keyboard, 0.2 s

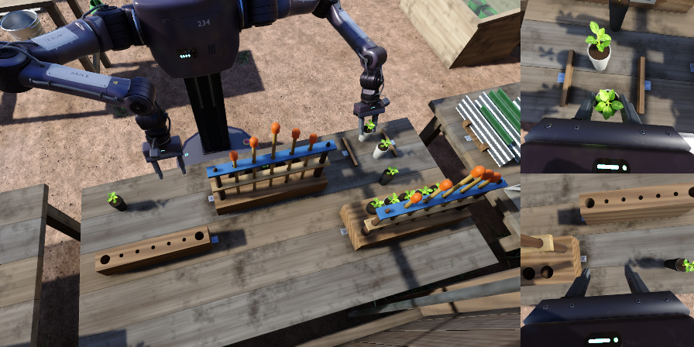R -279 848 459, 9 94 -33, -97 0 -26, 63. L 449 976 728, 13 87 -48, -96 0 -26, 43. Base. Camera 1780, 1 88 47, 100 -1 0

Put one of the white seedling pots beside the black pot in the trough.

L> a1 r15 x2
